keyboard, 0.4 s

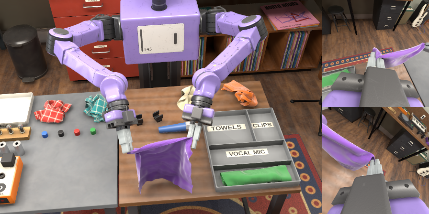R -128 950 730, 21 56 -80, -65 -53 -54, 2. L 76 949 743, -25 56 -79, -95 0 31, 6. Base. Camera 1177, -2 72 69, 100 2 0

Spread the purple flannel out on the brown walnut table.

R> a2 f44 w21 i4 j1 L> a2 f44 w21 i4 e2 l2 x1
